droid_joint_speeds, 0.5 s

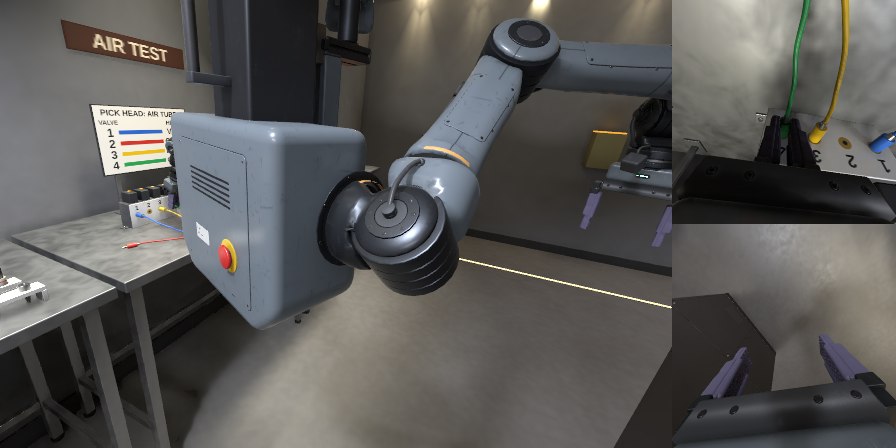R joints 133 -9 119 75 83 46 -148, 530 -407 297, 0 0 -100, 0 100 0, 94. L joints 113 57 101 59 47 21 -106, 102 924 60, -14 33 -93, -92 -39 0, 14. Torso joints 375. Base. Camera -246 -418 470, 66 67 -35, 73 -68 7

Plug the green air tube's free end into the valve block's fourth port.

[0.00, -0.01, 0.00, 0.01, 0.00, 0.00, 0.00, 0.00, -0.01, 0.00, 0.00, 0.00, -0.01, -0.01, 0.00, 0.70, 0.000, 0.000, -0.001, -0.002]
